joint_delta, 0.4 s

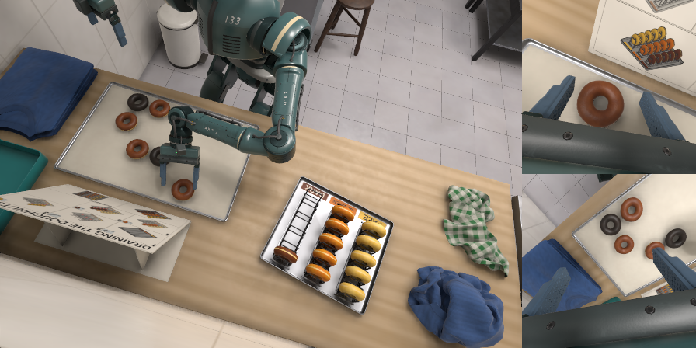R joints 140 42 -109 104 -51 98 -121, 377 -176 1107, 0 0 -100, 0 100 0, 110. L joints 81 35 -96 110 36 -99 -70, 529 194 850, 60 41 -69, 56 -83 1, 86. Torso joints 305. Base. Camera 701 555 1738, -37 -19 -91, -62 78 9

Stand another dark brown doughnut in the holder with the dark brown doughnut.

L478526474513456562480500 B500500500
